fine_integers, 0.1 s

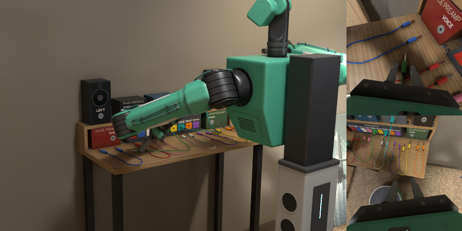R 433 -332 282, 44 16 -88, 34 -94 0, 37. L 628 226 20, 34 55 -76, 85 -53 -1, 34. Base. Camera -1108 1249 632, 80 -55 -22, -56 -83 1
43291,-33202,28216,-29287,-5081,-7254,3659,62833,22623,1996,-23357,-12882,-8478,3411,0,0,0

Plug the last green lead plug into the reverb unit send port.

43302,-33211,28221,-29289,-5083,-7261,3659,62853,22592,1780,-23383,-12894,-8482,3411,10,3,2
